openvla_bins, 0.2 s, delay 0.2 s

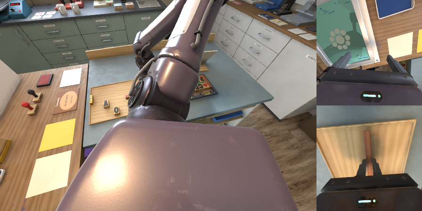R -58 -88 729, 0 60 80, 30 77 -57, 18. L -459 315 247, 0 60 80, 9 -80 60, 110. Base. Head -85 53. Camera 1424, 0 -60 -80

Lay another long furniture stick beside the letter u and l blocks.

128 126 126 128 128 128 21 128 128 128 128 128 128 255 128 128 128 128 128
